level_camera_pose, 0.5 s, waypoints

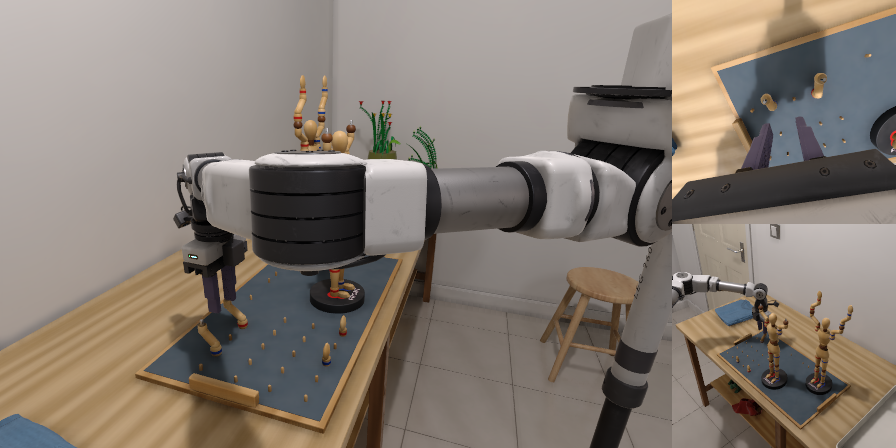R -194 371 633, 2 100 1, 37 -2 93, 33. Base. Camera 486, 0 34 94, 100 -1 0
R451593408502600501537498593033 B500500500

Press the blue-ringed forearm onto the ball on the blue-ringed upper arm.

R449596404501600501532498595033
